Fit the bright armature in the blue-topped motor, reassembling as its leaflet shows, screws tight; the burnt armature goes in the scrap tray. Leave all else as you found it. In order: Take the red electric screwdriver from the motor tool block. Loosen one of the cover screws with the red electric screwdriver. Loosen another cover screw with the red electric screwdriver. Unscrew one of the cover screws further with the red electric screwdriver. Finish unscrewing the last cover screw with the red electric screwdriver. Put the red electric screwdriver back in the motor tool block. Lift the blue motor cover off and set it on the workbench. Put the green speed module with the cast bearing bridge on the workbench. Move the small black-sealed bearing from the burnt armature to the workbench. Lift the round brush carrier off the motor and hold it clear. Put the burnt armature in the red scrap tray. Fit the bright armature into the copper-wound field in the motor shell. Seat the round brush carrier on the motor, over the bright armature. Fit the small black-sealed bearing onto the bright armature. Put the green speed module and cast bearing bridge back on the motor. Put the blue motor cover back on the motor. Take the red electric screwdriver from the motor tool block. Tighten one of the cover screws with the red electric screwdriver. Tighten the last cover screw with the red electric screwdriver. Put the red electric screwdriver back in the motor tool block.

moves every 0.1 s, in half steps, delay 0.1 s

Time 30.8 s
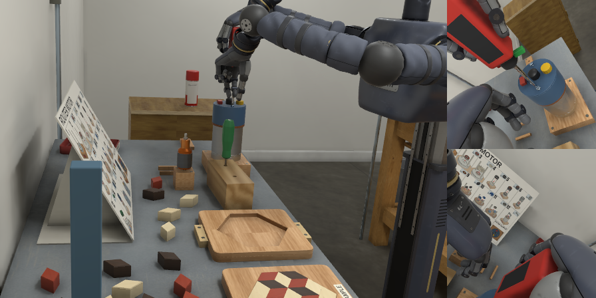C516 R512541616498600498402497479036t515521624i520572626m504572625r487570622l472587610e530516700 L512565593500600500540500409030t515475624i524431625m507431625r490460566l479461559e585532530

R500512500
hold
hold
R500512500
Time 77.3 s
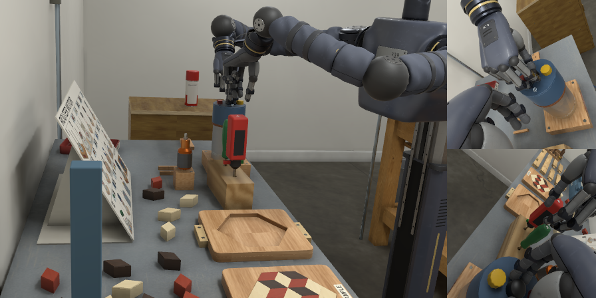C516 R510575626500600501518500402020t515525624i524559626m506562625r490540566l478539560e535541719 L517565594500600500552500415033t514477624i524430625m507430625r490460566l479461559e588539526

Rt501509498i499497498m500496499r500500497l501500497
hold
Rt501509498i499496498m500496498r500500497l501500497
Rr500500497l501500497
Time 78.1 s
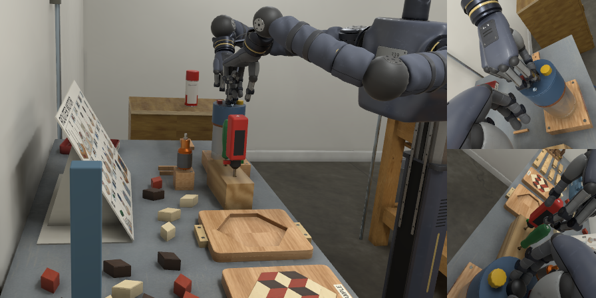C516 R510575626500600501518500402017t515527624i523559625m507560625r491540560l479539554e535541719 L517565594500600500552500415033t514477624i524430625m507430625r490460566l479461559e588539526

R500472500t500509498r500501498l500501498
R500454500
R502444500
R502440500t501510498m499496498r499501499l500501499e496472496
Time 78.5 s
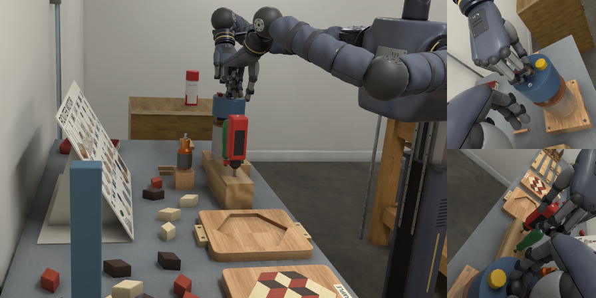C516 R509568627500600500518500402017t515527624i523559625m507560625r491541558l479540552e535539719 L517565594500600500552500415033t514477624i524430625m507430625r490460566l479461559e588539526

R500436500t501511497i499494498m499495498
R500444510t501512497m499494498l500501499
R499460526t501513497i499493498r500501499l500501499
R497480550t501514497i499492498m500493498
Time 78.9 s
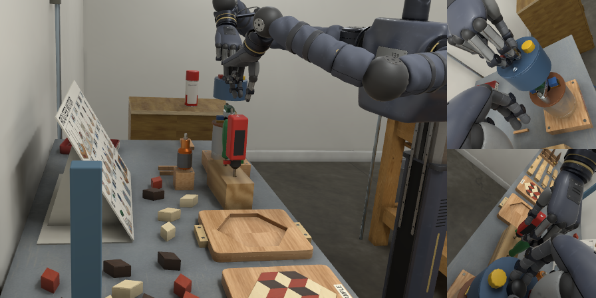C516 R510557627500600501518500402017t515528624i523559625m506560625r490541557l478541551e534534718 L517565594500600501552500415033t514477624i524430625m507430625r490460566l479461559e588539526

R496502572r500502499
R496524586
R496542590
R494560578
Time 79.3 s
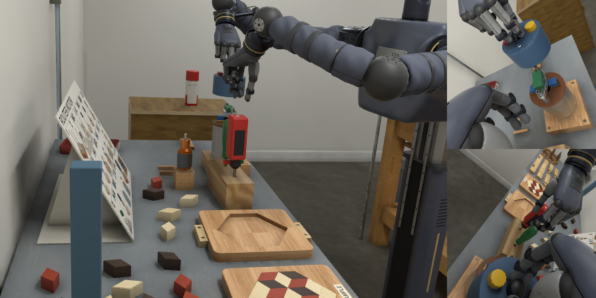C516 R509558644500600500518500402016t515528624i524558626m506560625r490543556l478542551e540535728 L517565594500600501552500415033t514477624i524430625m507430625r490460566l479461559e588539526

R497578560e543512551
R497590544
R497596532
R499600528
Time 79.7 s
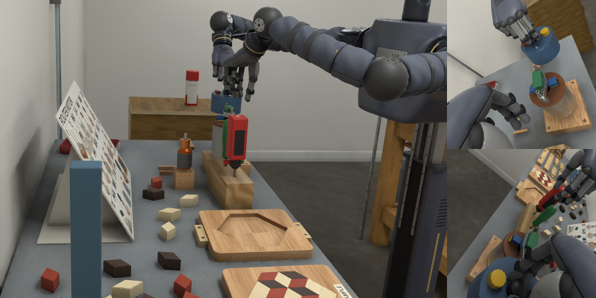C516 R508576657501600500518500402016t514528624i524558626m506560625r490543556l478542551e549538739 L517565594500600501552500415033t514477624i524430625m507430625r490460566l479461559e588540526

R499600528500502500500
R499594526
R499586524
R500576516
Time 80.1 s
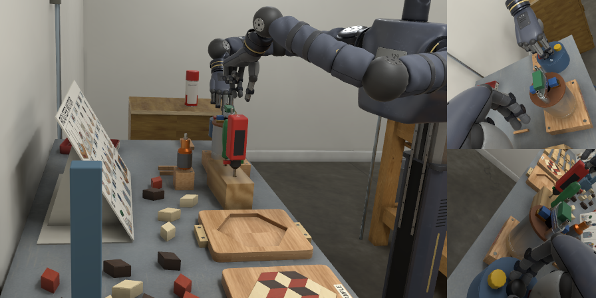C516 R507597662501600500517500401016t514528624i524558626m506560625r490543556l478542551e553543742 L517565594500600500552500415033t514477624i524430625m507430625r490460566l479461559e588540526

R500562508
R500546502
R500532500
R502518500
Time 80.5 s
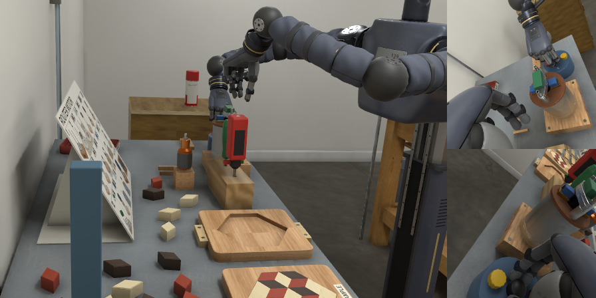C516 R507610664501600500517500401016t514528624i524558626m506560625r490543556l478542551e554546742 L517565594500600500552500415033t514477624i524430625m507430625r490460566l479461559e588540526

R502506500
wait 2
R500500500t501507498i499497498m500496498
Rt499500500i500499500m500499500
Rt500499500i500501500m500502500
Rt500498500i500503500m500503500
